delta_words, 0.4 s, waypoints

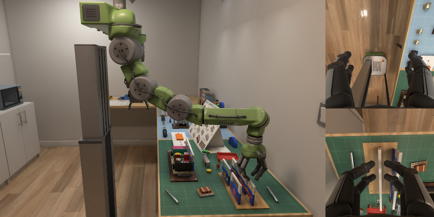R 370 488 816, 0 100 0, -100 0 -4, 20, tips 18 -18 146, 18 18 147, -18 18 146, -18 -18 147. L -190 402 1675, 0 100 -1, 100 0 5, 126, tips 18 74 147, 18 -74 147, -18 -74 147, -18 74 147. Base. Camera 1407, 0 24 97, 100 0 0

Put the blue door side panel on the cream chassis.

R down 18 tipaway 0 open 1t500500500i500500500m500500500r500500500 L right 0 B500500500
